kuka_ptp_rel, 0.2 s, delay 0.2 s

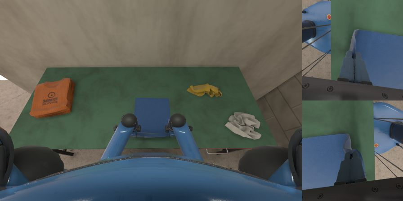R joints -21 -18 121 0 -102 -71, 309 -126 962, 2 1 -100, -100 -4 -2, 3. L joints -26 -16 120 -1 -103 -67, 309 105 962, 2 0 -100, 100 -6 2, 6. Torso joints 840. Base. Head 0 60. Camera 95 0 1749, 50 0 -87, 0 -100 0

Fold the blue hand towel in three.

R: PTP_REL {A1 2.05, A2 4.57, A3 -8.10, A4 0.92, A5 0.49, A6 -1.94}
R: GRIP(0.0)
L: PTP_REL {A1 2.31, A2 4.76, A3 -8.40, A4 1.22, A5 0.17, A6 -2.14}
L: GRIP(7.2)
